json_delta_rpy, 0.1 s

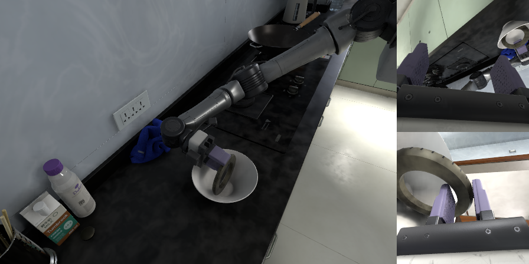R 539 -438 127, 1 98 -19, 0 19 98, 29. L 450 -16 266, -6 -45 -89, 63 -71 32, 94. Base. Camera 901 -256 630, -59 -42 -69, -54 84 -5

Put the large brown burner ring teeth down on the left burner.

{"right": {"position": {"x": -0.1, "y": 0.1, "z": 2.8}, "grip": 0.01}}
